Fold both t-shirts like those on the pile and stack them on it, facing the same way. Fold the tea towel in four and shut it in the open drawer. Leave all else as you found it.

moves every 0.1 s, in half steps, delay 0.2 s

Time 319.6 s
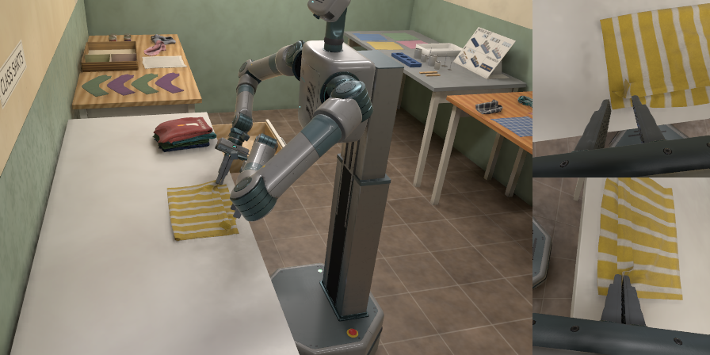C529 R463752687468575442411455490002e491672805 L483739615466594492475500597038e500675537

R512498505500500498503 L486470495503500486500
R508496504 L486470495505500486500
R506496504500500498514 L486470495505500486500
R504496504 L486470495505500486500
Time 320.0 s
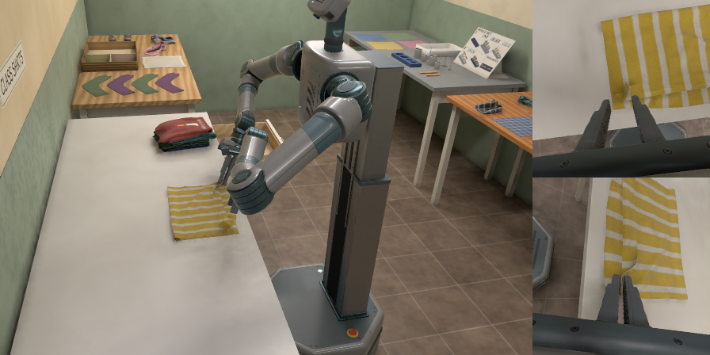C529 R465752688469576443411456490015e492672806 L480734614474596493475500597038e499668535

R504494506502500498500 L486468495503500486500
R503484514508500492500 L486468495503500488500
R503472520515502485504 L484470495503500488500
R502464526519502479500e460454496 L478474501503500490500
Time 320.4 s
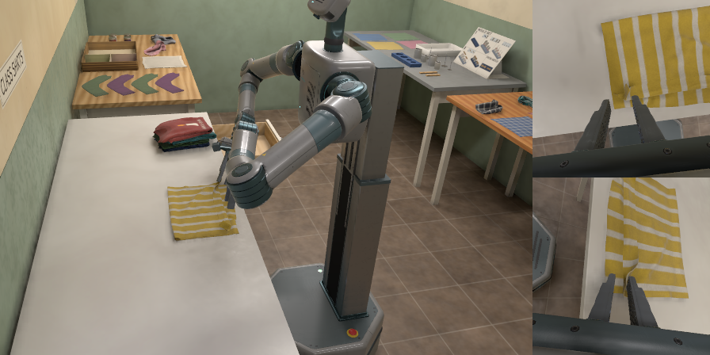C529 R466752689470576443410457490022e493671806 L478729614482598495475500597038e498663533

R504460526521504477500 L465480508502500492500
R502458528523504475500 L457484514502500494500
R504458528523504475504 L455488515502500496500
R504458530523504475500 L453488515502500496500
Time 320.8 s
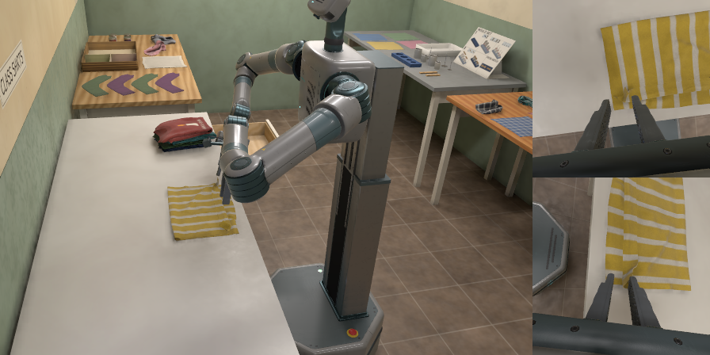C529 R466746693478585452406468488026e488665806 L473725614487599497475500597038e496658533

R504458526521504477500 L453488513
R503460510519512481500 L453486515502500496500
R502462492517520485500 L453488515
R501464478515526489500 L453488513500500496500
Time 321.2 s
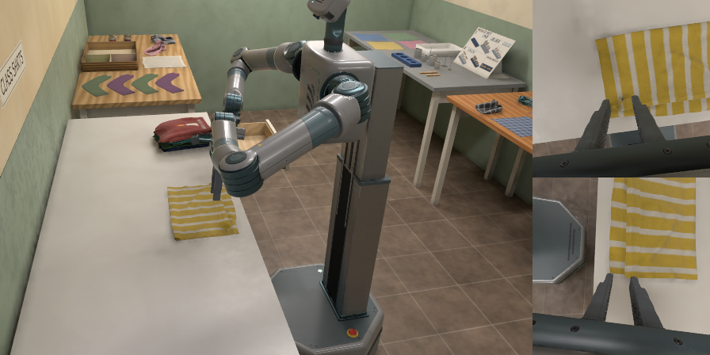C529 R466739698489592464402483487030e482659805 L465723617490599498476500597038e492656536

R498464472515528491503 L453488513500500496500
R498464470515530491500 L453486513
R498464470515530491500 L455486515502500498500
R500466472515530491500 L455488515502500498500
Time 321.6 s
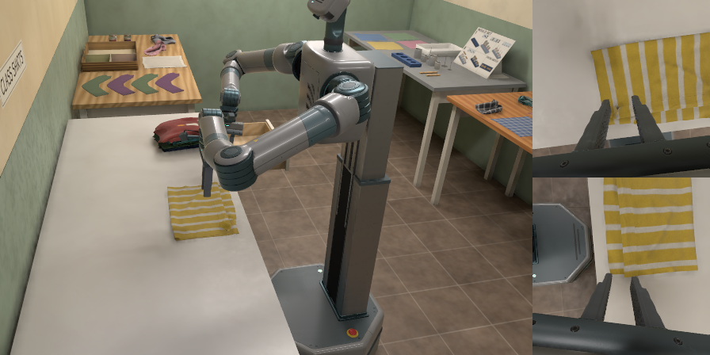C529 R465733695491596473400490500033e474660798 L457722619493600498475500597038e488654540

R500466472512530493500 L455488513502500496500
R500464472512530493500 L453488513
R500464472513530491503 L453486515502500496500
R500464470513528491500 L453486515
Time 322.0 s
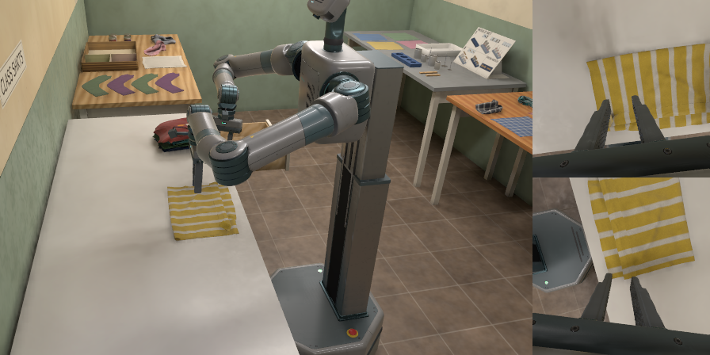C529 R465728690492598482402495517033e464662788 L449720622495600499475500597038e485652544

R502466470515528491500 L453486515500500496500
R502464470515528491500e448486427 L453488513500500496500
R502464472515530491500 L453486515
R500464472513530491500 L455486515502500496500
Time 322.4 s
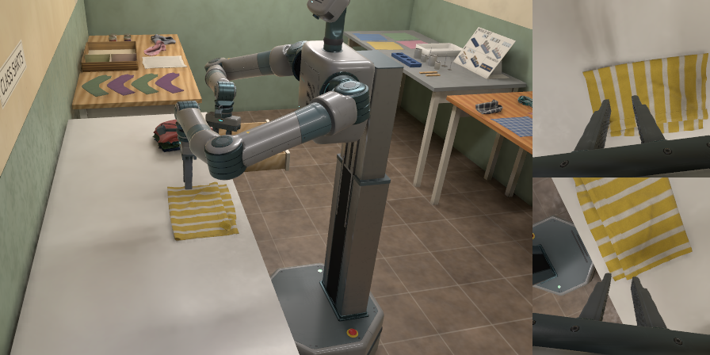C529 R465723686494599489405498531036e456662776 L442718624497600499475500597038e481651549

R502466472512528493503 L457488516
R501474480508520494500 L469490508
L486494505
hold
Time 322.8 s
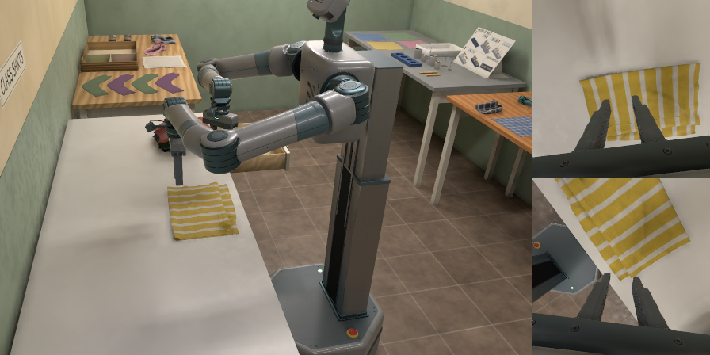C529 R464717681499600499412500548039e449660765 L433716627500600500475500597038e478649554

hold
L502498500
hold
hold
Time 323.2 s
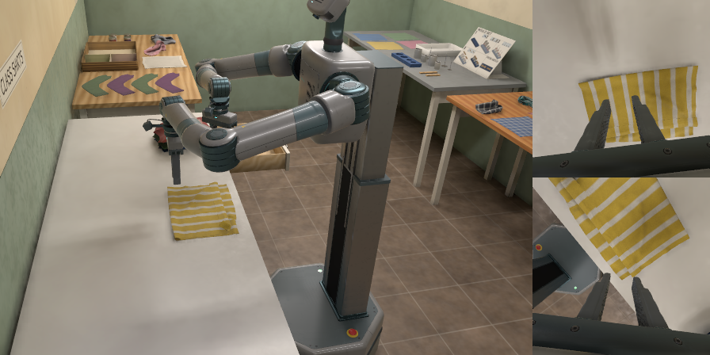C529 R464716680500600500414500551039e447659762 L431716628500600500475500597038e477649556

hold
R494518494500512500507 L518516497500500500508
R487536487500526500515 L536534496500500500516
R481550483500536500500 L548550493
R477552483500538500509 L550554493500500500508
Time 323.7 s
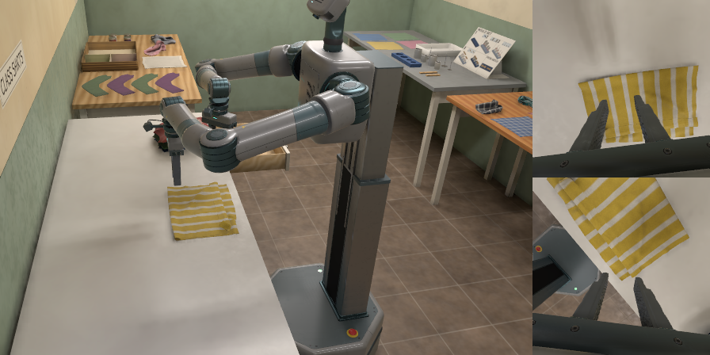C529 R464716680500600500415500552046e447660762 L432716628500600500475500597046e477649555

R475554483500538500500 L552554493
R475554483500538502508 L552552493500500500508
R475554483500538502500 L554554493e521530479
R475552483500538502508 L552554493500498500508
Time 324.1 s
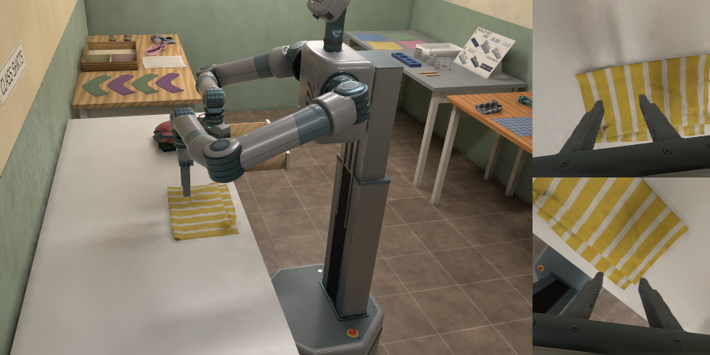C529 R459726677501600500429500571071e449665761 L440726627500600500475500597070e480655552

R475554483500538500500 L552554495
R475554483500540500508 L552554495500500500509
R477554481500540500500 L552554495
R475552481500538502508 L552554493500500500508
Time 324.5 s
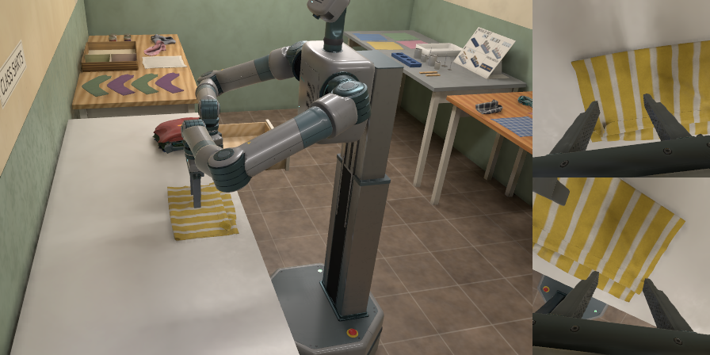C529 R455736674500600500447500584087e450672759 L449735626500600500475500597087e484660549

R477554483500538502500 L552554493
R477552485500536502500 L550552493
R487550489500526502500 L538550496
R496544494 L526546500
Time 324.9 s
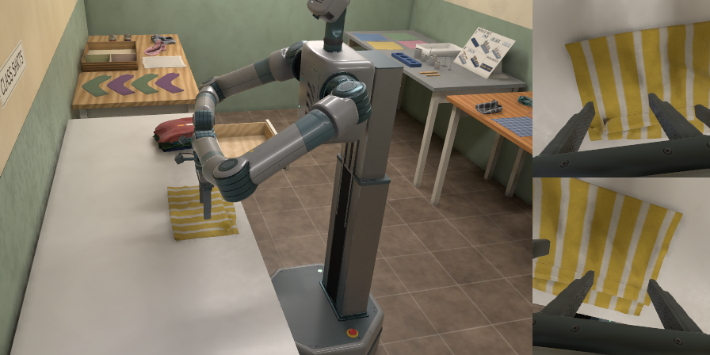C529 R451745671500600500467500594095e452678756 L457745624500600500475500597095e488666546

R506542500 L514542501
R510538503 L512538503
R518526505 L518526505
R528514506 L528514508
